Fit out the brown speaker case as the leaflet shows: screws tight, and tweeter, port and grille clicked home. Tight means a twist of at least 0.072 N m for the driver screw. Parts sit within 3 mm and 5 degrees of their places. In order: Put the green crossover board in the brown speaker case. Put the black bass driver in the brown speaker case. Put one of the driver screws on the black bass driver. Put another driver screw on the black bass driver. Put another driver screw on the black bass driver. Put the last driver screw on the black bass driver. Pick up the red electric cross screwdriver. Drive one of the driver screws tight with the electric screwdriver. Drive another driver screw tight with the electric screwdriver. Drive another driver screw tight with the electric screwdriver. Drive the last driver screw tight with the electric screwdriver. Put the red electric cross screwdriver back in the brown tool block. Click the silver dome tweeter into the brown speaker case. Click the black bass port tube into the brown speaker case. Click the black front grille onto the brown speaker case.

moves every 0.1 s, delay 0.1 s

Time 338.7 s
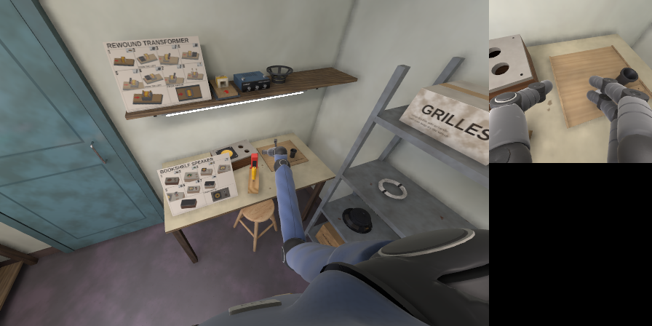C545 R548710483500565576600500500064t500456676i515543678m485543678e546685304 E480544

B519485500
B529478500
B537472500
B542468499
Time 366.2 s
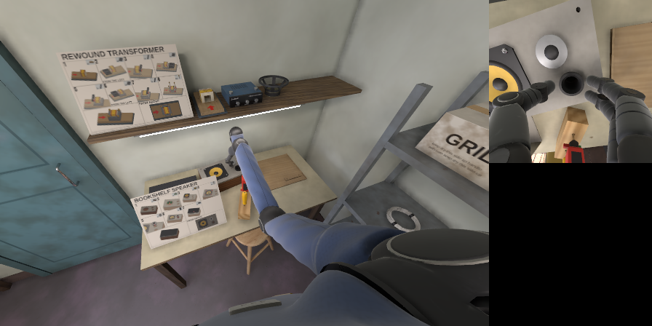C545 R486714453502600502599498513055t500460676i515537678m485538677e525668330 E480544

hold
Ri500501500
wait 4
R499498498
hold
hold
hold
Rt500506500i500493500m500494500
Rt500511500i500488500m500489500
Rt500511500i500488500m500489500
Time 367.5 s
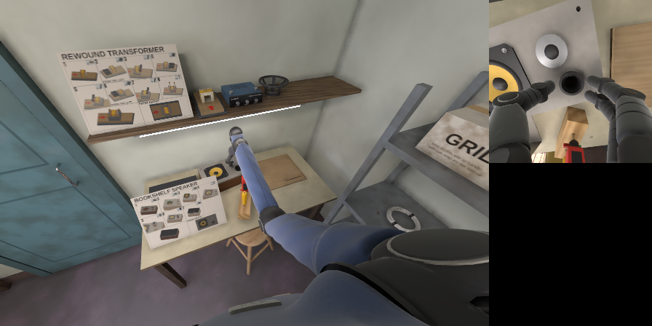C545 R486714453502600502599498513053t500461676i515537678m485537677e525668330 E480544

Rt500511500i500488500m500489500
Rt500502499i500498499m500499500
Rt500512496i500491497m500492498
Rt500503500i500497500m500496500
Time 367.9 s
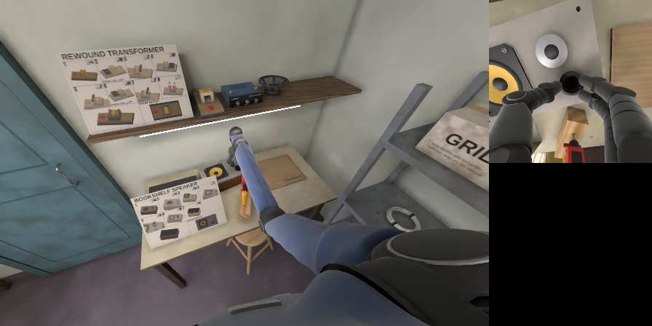C545 R486714453502600502599498513028t500474676i515524678m485525677e525668330 E480544

Rt500509498i500492498m500493498
Rt500496503i500502502m500502502
Rt500503500i500497500m500497500
R500498498t500513495i500490497m500489497
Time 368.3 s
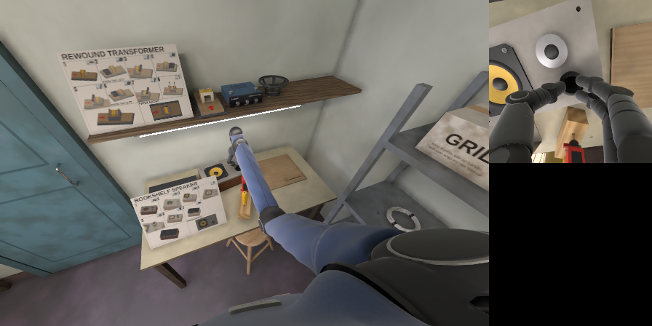C545 R486714453502600502599498513016t500480675i515518677m485520676e525668330 E480544

R501498498499500501500t500499501i500501501m500500501
R502500498498500502500
R501502498
R500504498
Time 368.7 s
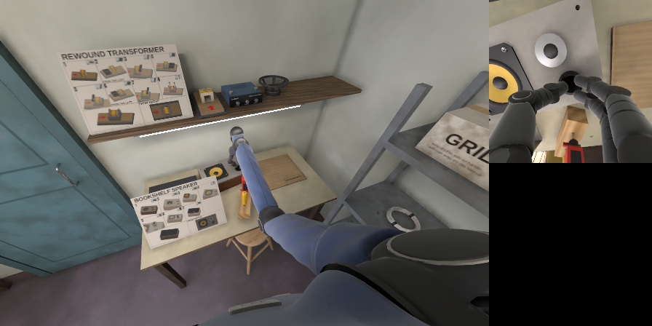C545 R487714453500600500599500513014t500481675i515518677m485518677e524668330 E480544

R499504499m500501500
R499506499i500502500
R500508499t500498500m500501500
R500511499
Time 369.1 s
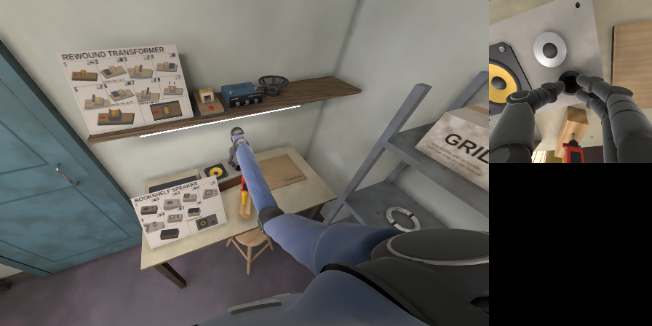C545 R487715454500600500599500513019t500478676i515520678m485521678e524668330 E480544

R499513499
R499513499t500498501
Rt500499501i500500501
R500513499t500504499i500497499m500497499
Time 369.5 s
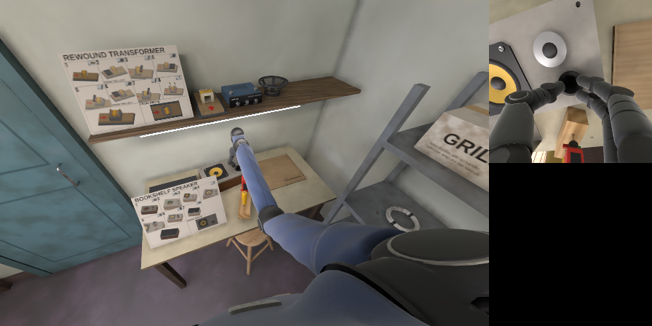C545 R487715455500600500599500513020t500478675i515520677m485521677e524668332 E480544

Rt500509497i500493498m500493498
Rt500512497i500491498m500491498
R500509498t500510498i500493499m500493499
R501499498t500498500i500504501m500504501
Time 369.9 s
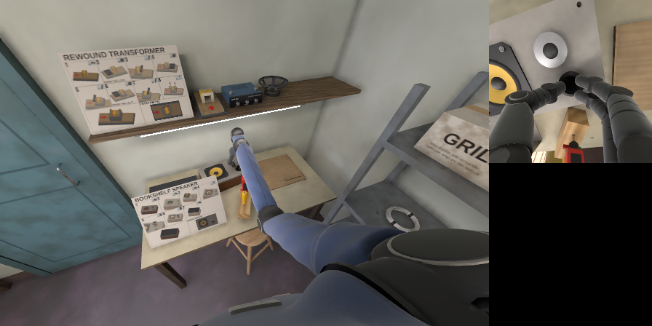C545 R486716455499600500599501513012t500482674i515516675m485517675e523668332 E480544

R501488498502500499500t500484503i500517503m500516503
R499476499505499501500t500478504i500522503m500521503
R494470501509498502500t500483503i500517502m500516502
R488473506513497503500t500491501
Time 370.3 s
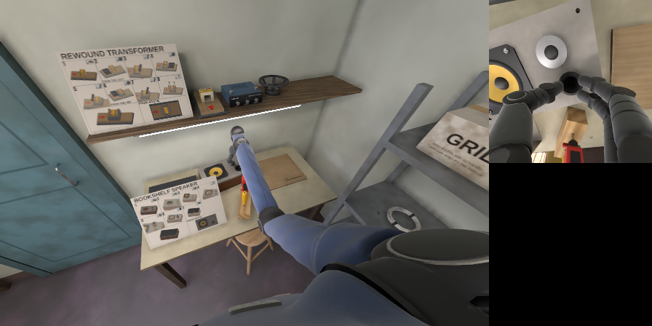C545 R487711453499600503599501514032t500472676i515526678m485526677e524669328 E480544

R484480512516496504500
R482488517517496504500
R483495519517496504500m500501500
R487496520517496505500
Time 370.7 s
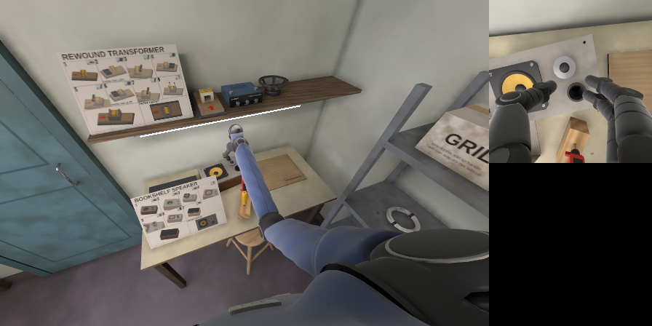C545 R480703460493597524598502520049t500463677i515535678m485535678e525672325 E480544

R489494520517497505500
R489489518518497504500
R489485517518496504500e506507491
R489483517518496505500e506506492
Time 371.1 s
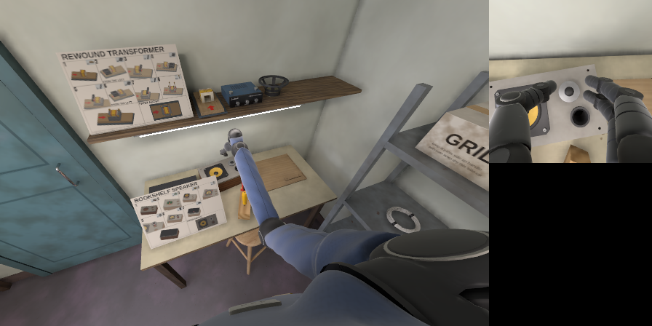C545 R475700469486588546597503525049t500463677i515535678m485535678e525675319 E480544

R489484518517497505500e504504493
R487484518517497504500
R487487517515497503500
R491494512511498503500
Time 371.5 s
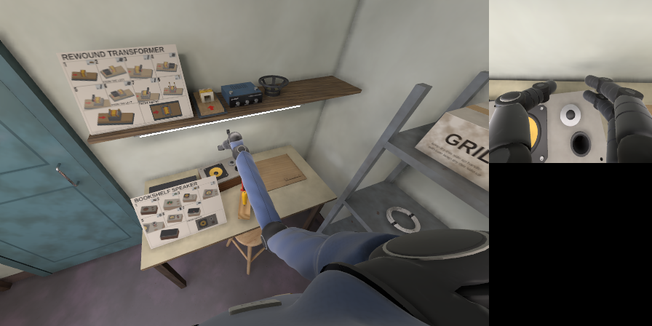C545 R469693478478573565595501531049t500463677i515535678m485535678e527677317 E480544

R494500507507499502500
R497501502504499501500
hold
hold
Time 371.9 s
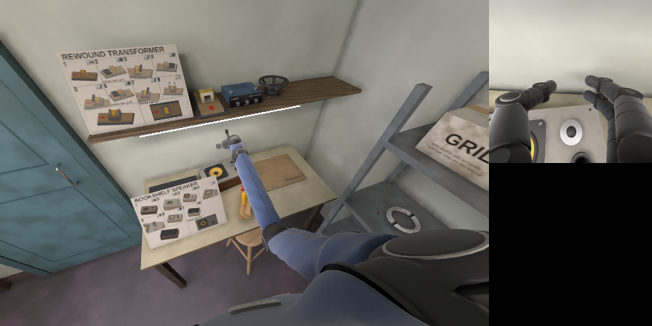C545 R467693482475565572594500533049t500463677i515535678m485535678e528678316 E480544

hold
B498502508
B492504523
B487507539
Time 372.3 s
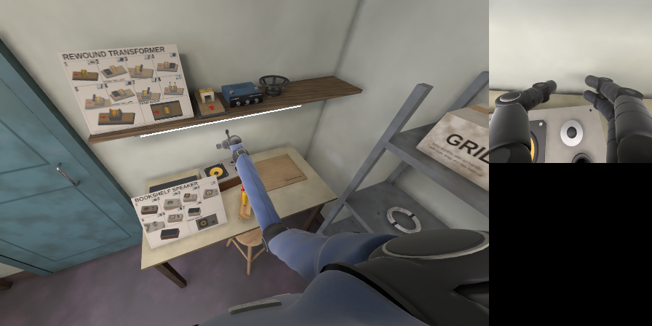C545 R467693482474564572594500534049t500463677i515535678m485535678e527678315 E480544

B483510553
B480511559
B480511559
B483510552
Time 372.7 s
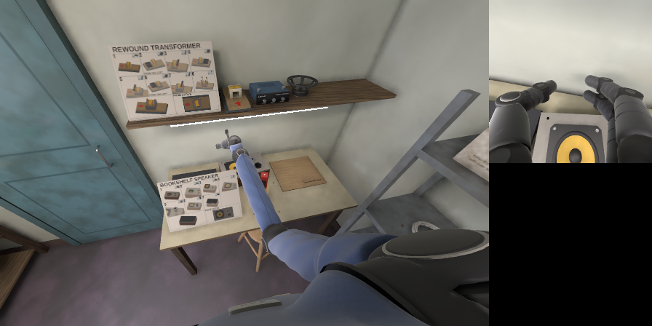C545 R466692482474564572594500534049t500463677i515535678m485535678e528678315 E480544

B487507539
B493504522
hold
hold
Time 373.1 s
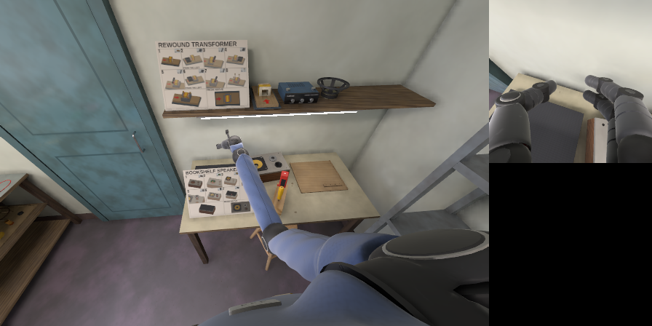C545 R468692483475564572594500533050t500463677i515535678m485535678e529678317 E480544

hold
hold
hold
hold
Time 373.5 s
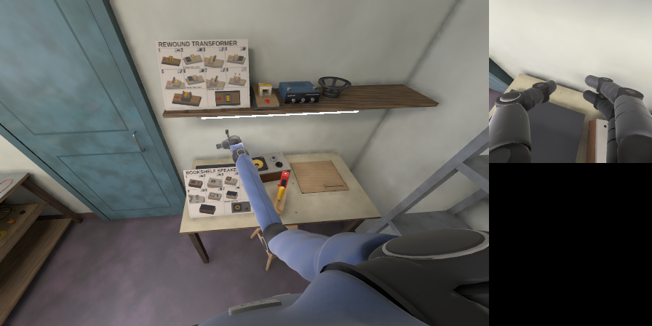C545 R467693482474564572594500533050t500463677i515535678m485535678e528678315 E480544

hold
hold
hold
R500497498500501500500i500501500
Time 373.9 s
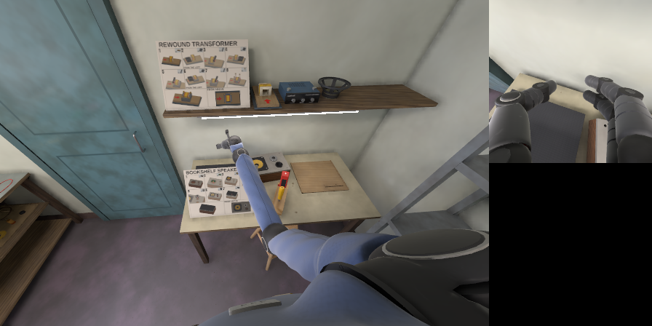C545 R467693482474564572594500533050t500463677i515535678m485535678e528678316 E480544

R500488496496504503500t500491500i500509500m500509500
R502480494492507506500t500483500i500517500m500517500
R504480490491509507500t500476500i500524500m500525500
R506487485490511507500t500473500i500527500m500527500
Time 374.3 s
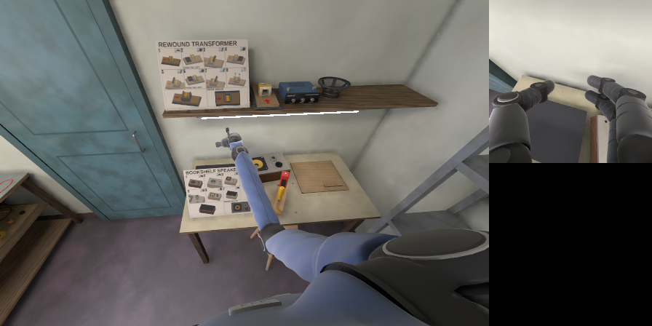C545 R467689481475567570596507528064t500456677i515542678m485542678e524677316 E480544

R506496482489512507500t500473500i500528500m500528500
R504502482489512507500t500476500i500527499m500522500
R501508483490512506500m500518499
R499510485490512506500t500490499
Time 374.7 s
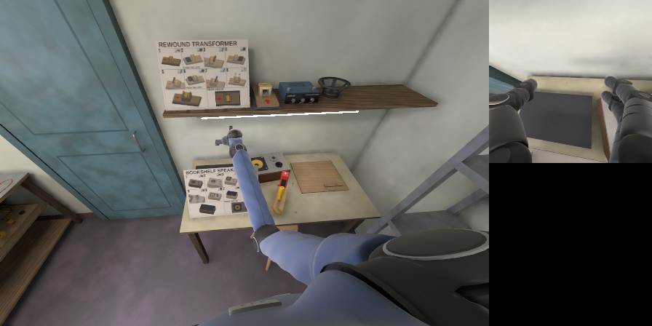C545 R470687474478575563597521509130t500423677i515576679m485575679e519677314 E480544

R496512487490513506500t500494499
R494512488490513505500m500502500
R494512489490513505500t500499500
R494512490490513505500
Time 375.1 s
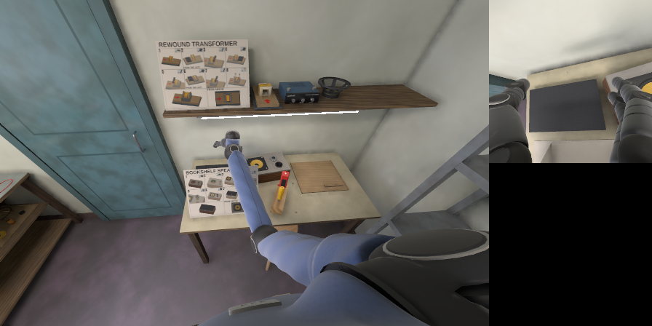C545 R469693469482582555595530487150t500412676i515585678m485585678e517676314 E480544

R492512491490513505500
R491512492490513504500
R491512492490513504500
R491512492491513504500
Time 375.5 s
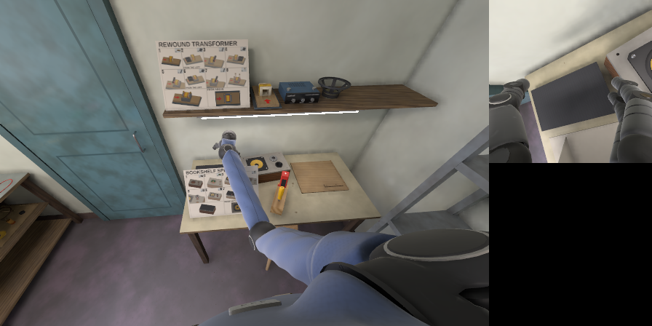C545 R466699465485588546587533464150t500413677i515585678m485586678e515674317 E480544

R490512492491514503500
R489510492491514503500
R489510493491514503500
R488511493491514502500
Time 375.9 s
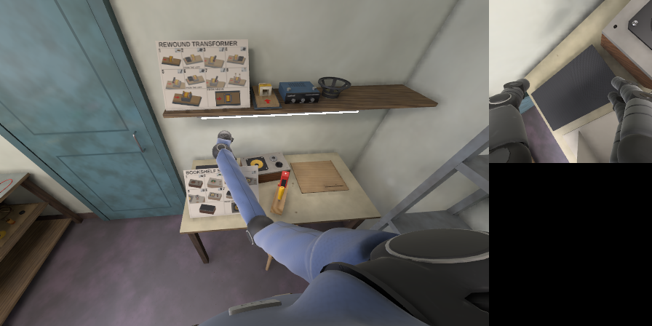C545 R462705462489592537575532442150t500413677i515585678m485586678e512671321 E480544

R487508494492514502500
R485508494492515502500e489486515
R484507494491515502500
R484506494491514501500
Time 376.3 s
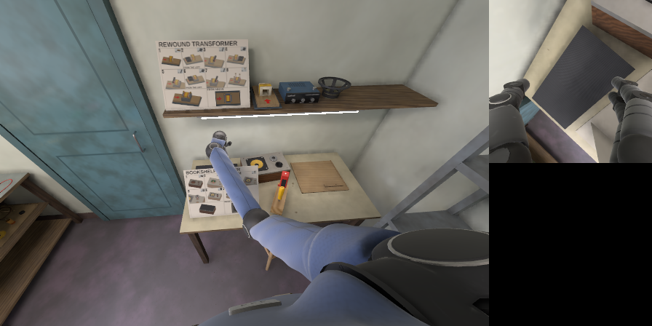C545 R457710459492596527559526423150t500413677i515585678m485586678e509666327 E480544

R484507495492514501500
R485509496492515500500
R486512497492515500500
R488515498493515500500
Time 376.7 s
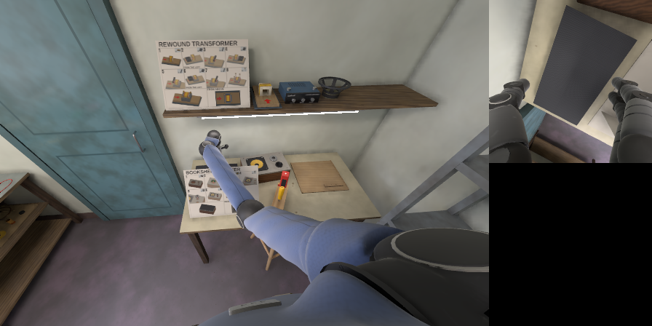C545 R450715457496599516539516409150t500413677i515585678m485586678e502658333 E480544

R492518499493515500500
R494518500493515499500
R497519500494513498500
R498519499495511498500
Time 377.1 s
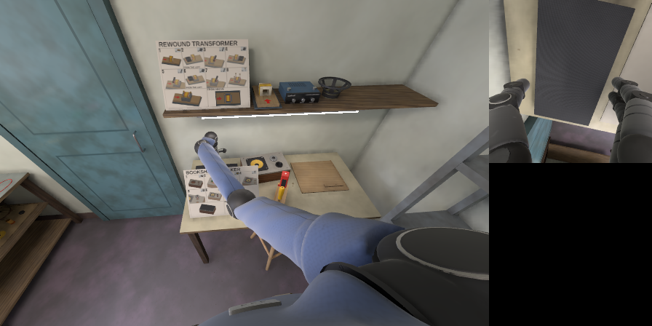C545 R447723457498600505517505402150t500413677i515585678m485586678e493648339 E480544

R499514498497506499500
R499506498
R500501498
hold
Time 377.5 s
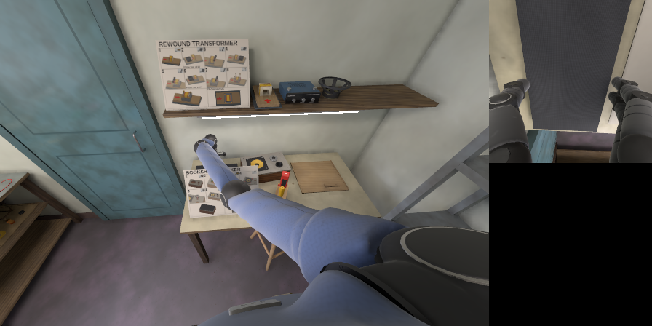C545 R446730456500600499507499400150t500413677i515585678m485586678e488641342 E480544

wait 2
Ri500501500
Rt500495498i500506498m500505498
Rt500484492i500517493m500516493
Rt500474485i500526487m500527487
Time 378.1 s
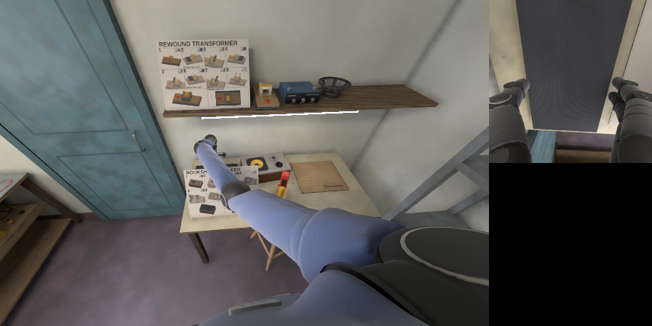C545 R446730456500600500507500400151t500412676i515586678m485586678e488641342 E480544

Rt500474482i500527484m500528484
Rt500482487i500519488
hold
hold
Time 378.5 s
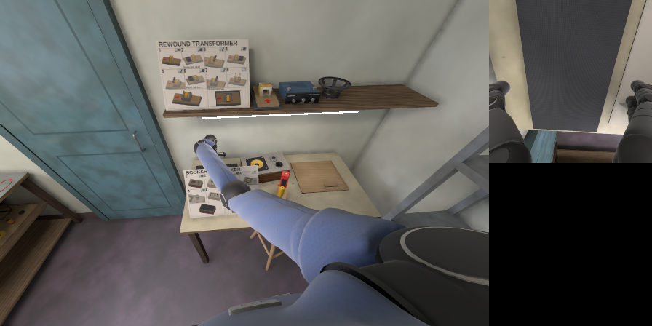C545 R446730456500600500507500400152t500384659i515615663m485615663e488641342 E480544

hold
R501507501500501500500t500506505i500495502m500496502
R502517503m500495502e499491507
R501520501i500495502m500495502e499492506
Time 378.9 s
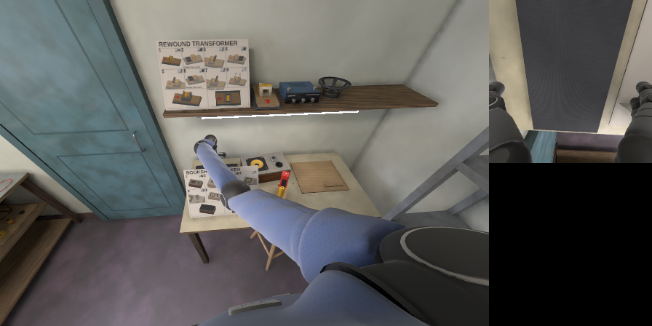C545 R446732457500600500507500400152t500382658i515617661m485617661e488640343 E480544

R501519499t500503502i500499501m500499501e496488506
R500515498t500507505i500495503m500496503e495486508
R500510498501501500500t500500501i500499501m500499501e496487508
R500504498t500499499i500499500e498490507
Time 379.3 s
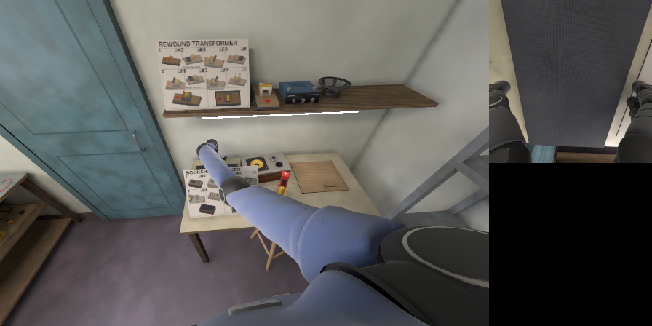C545 R447741457500600499507499400152t500388663i515612663m485613663e487637345 E480544

Rt500497498e500492506
hold
hold
hold
hold
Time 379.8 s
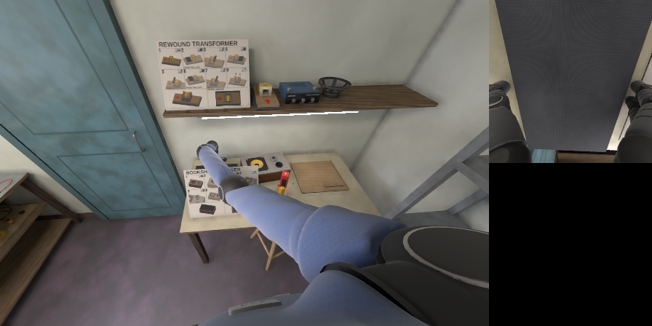C545 R447743457500600500506500400152t500387662i515611664m485612664e486637345 E480544

R501498498
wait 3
Rt500509507i500492507m500493505
Rt500513509i500488509m500490507
Rt500513509i500488509m500487509
Rt500512508i500491506m500488508
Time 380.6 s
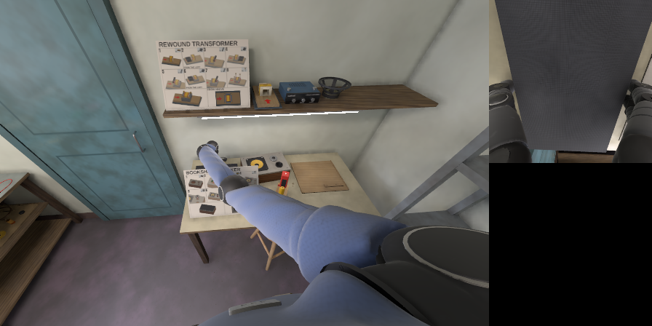C545 R447743457500600500506500400152t500395668i515605669m485606669e486637345 E480544

Rt500501500i500497501m500498500
Rt500506503i500493503m500495502
Rt500511505i500489505m500491504
Rt500513506i500489505m500491504
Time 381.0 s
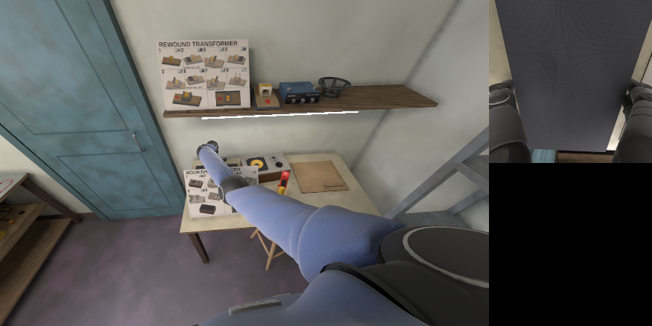C545 R447743458500600500506500400152t500395669i515604670m485604669e486637345 E480544

Rt500514506i500488506m500490505
Rt500513506
Ri500488506m500490505
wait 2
R500491497
R500482497
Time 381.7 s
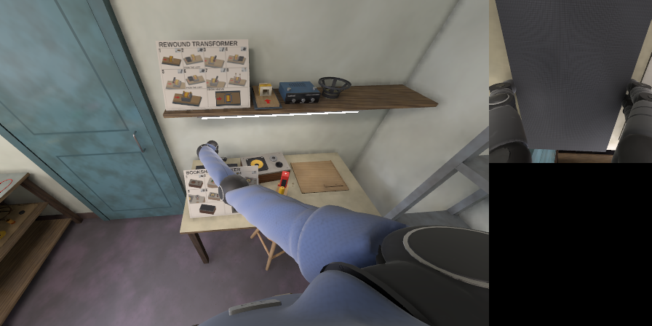C545 R447742457500600500506500400152t500397669i515603670m485604670e486636345 E480544

R500472498
R501464499
R503455500
R506448502
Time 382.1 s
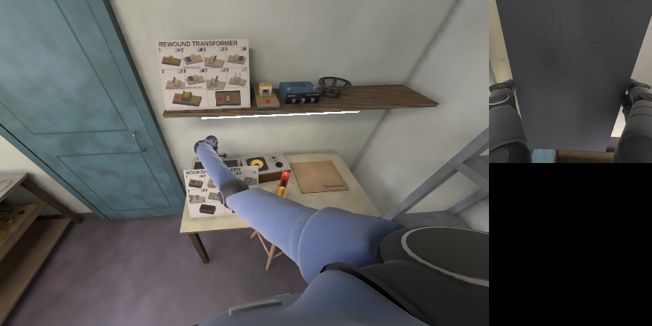C545 R447730457500600501506501400152t500397669i515603670m485603670e487639343 E480544

R511450505499499500500e514493515
R518457507
R528470509499499500500
R535482511499498500500
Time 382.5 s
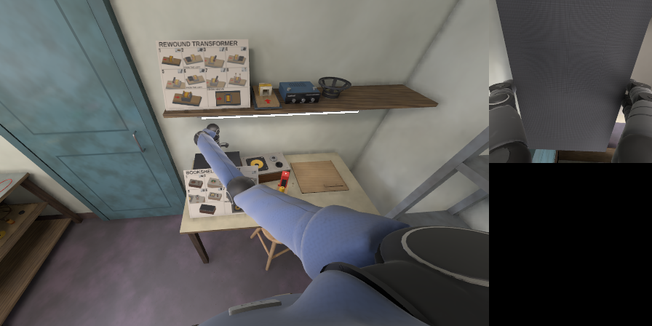C545 R453711460500600501507501400152t500396669i515603670m485603670e494640346 E480544

R545492508
R551496504500498500500
R556499501500498500500
R556498501500498500500
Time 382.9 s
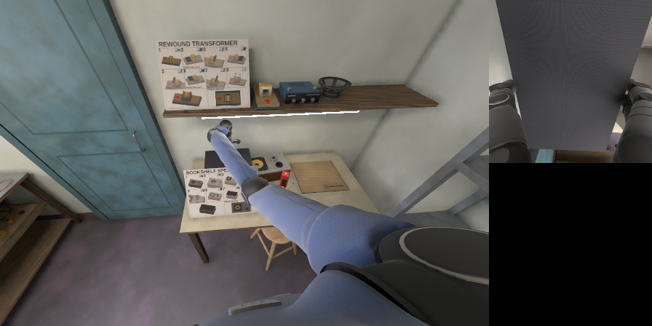C545 R473709463499600501510501401152t500397669i515603670m485603670e508644349 E480544

R555498502500498499500
R554498504499498499500
R554498508499498500500
R553498510500498500500e520501503
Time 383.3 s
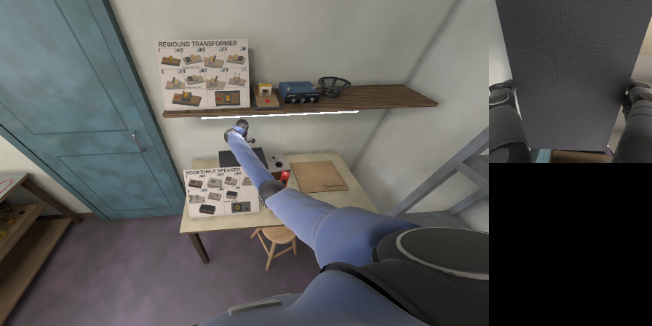C545 R497709466500600500513500401152t500397669i515603670m485603670e525650350 E480544

R553498513500498500500e516498505
R552497516500498500500
R551497519501498499500
R550499521501498499500
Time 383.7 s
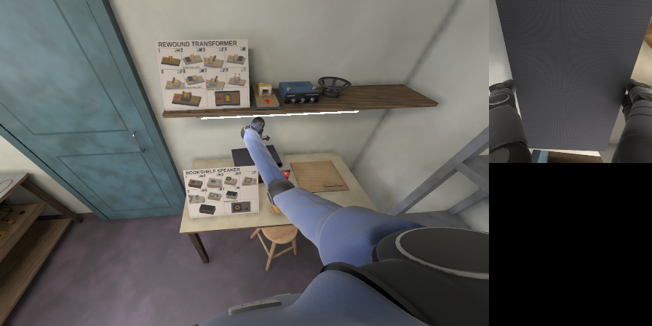C545 R520710472499600500517500401152t500397669i515603670m485603670e534650351 E480544

R546500521
R540501519501499499500
R528503512
R516504507t500514507i500489505m500492504
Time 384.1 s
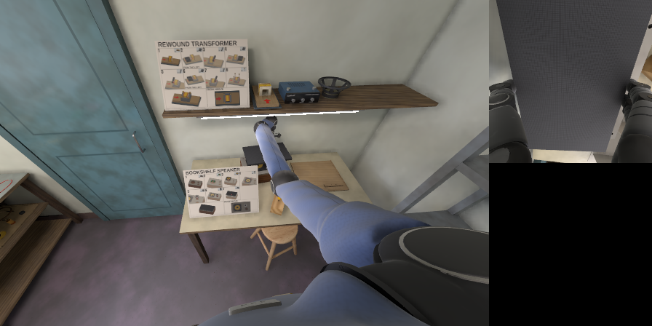C545 R539712481499600499519500402152t500396669i515603670m485603670e537644357 E480544

R506502502501500499500
R501498499
hold
hold
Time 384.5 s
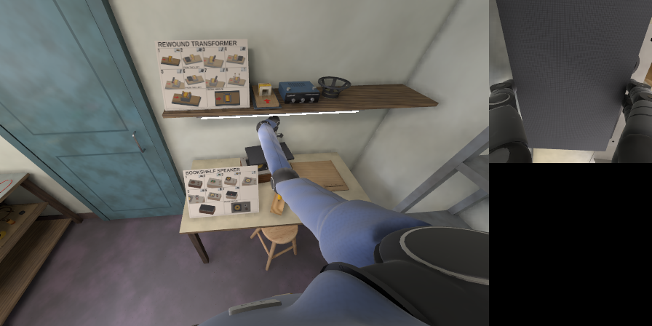C545 R542714483499600500519500402152t500397669i515603670m485604670e538642359 E480544

hold
hold
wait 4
R495497487
R489498476
